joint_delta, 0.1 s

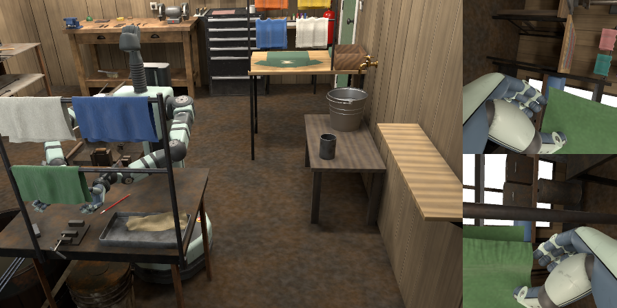R joints 91 27 63 75 -19 39 58, 753 -101 948, 72 54 44, 68 -42 -59, 40, tips 13 13 104, 17 66 105, 3 66 105, -11 67 102. L joints 76 15 86 70 -29 58 39, 741 57 951, 83 -23 52, -56 -46 69, 40, tips 13 -13 104, 17 -66 105, 3 -66 105, -10 -66 102. Torso joints 592. Base. Camera 1754 821 1724, -86 -20 -47, -20 98 -4

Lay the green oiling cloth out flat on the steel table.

R510508504516509505500499t500500500i500500500m500500500r500500500 L506507505516505510496500t500500500i500500500m500499500r500500500 B500500500
